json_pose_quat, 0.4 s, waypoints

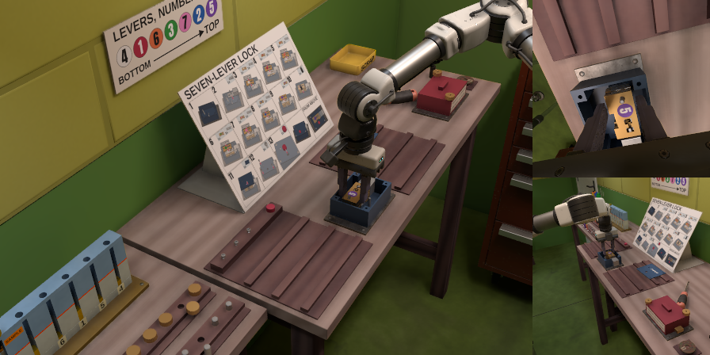R 667 128 43, 1 0 -100, 99 11 1, 38. Base. Camera 107 1068 882, 52 -61 -59, -78 -63 -4
{"arm": {"position": [0.667, 0.128, 0.043], "rotation": [0.002, 0.668, 0.744, 0.002], "gripper": 0.038}, "base": [0.000, 0.000, 0.000]}

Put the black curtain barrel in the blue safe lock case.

{"arm": {"position": [0.668, 0.118, 0.087], "rotation": [0.002, 0.659, 0.752, 0.002]}}
